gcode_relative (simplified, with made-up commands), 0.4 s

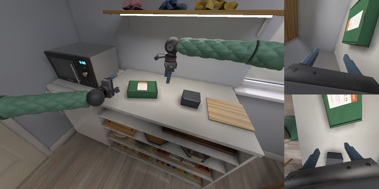R 783 -170 194, 0 0 -100, 100 -4 0, 80. L 752 175 181, 95 -30 -13, -14 0 -99, 80. Base. Head 0 38. Camera 149 1 554, 78 0 -62, 0 -100 0

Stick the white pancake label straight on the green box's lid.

M2
